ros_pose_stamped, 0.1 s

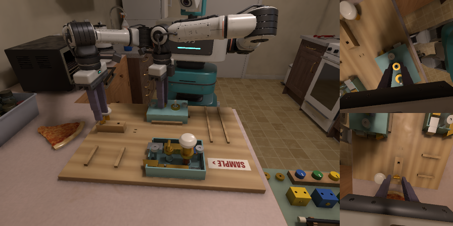R 496 -257 991, 0 0 -100, 99 14 0, 39. L 349 -71 975, 0 0 -100, -99 16 0, 26. Base. Camera 968 95 1331, -83 -18 -53, -22 98 0
right_pose: {position: {x: 0.4964, y: -0.2568, z: 0.9908}, orientation: {x: 0.656, y: 0.755, z: -0.002, w: 0.001}}
right_gripper: {position: 0.0387}
left_pose: {position: {x: 0.3488, y: -0.0711, z: 0.9750}, orientation: {x: 0.649, y: -0.761, z: 0.000, w: 0.001}}
left_gripper: {position: 0.0257}
base: {forward: 0.0000, left: 0.0000, turn_left: 0.000}

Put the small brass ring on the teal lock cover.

right_pose: {position: {x: 0.4964, y: -0.2568, z: 0.9908}, orientation: {x: 0.656, y: 0.755, z: -0.002, w: 0.000}}
left_pose: {position: {x: 0.3487, y: -0.0711, z: 0.9741}, orientation: {x: 0.649, y: -0.761, z: 0.000, w: 0.001}}
left_gripper: {position: 0.0000}
base: {forward: 0.0000, left: 0.0001, turn_left: 0.000}
